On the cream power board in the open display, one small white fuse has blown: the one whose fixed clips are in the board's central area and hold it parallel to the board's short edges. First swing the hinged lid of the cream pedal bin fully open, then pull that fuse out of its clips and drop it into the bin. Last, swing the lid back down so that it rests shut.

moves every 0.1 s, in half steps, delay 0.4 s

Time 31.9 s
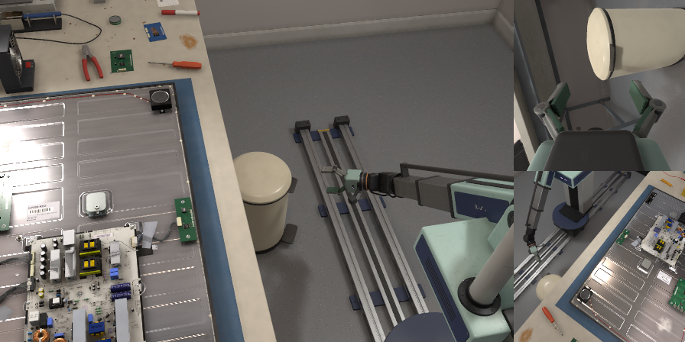C550 R576889566409531527529595491096e633854534

hold
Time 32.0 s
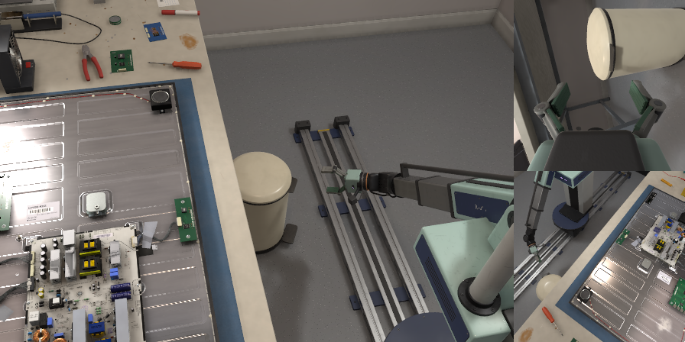C550 R576889566409531527529595491096e633854534

done
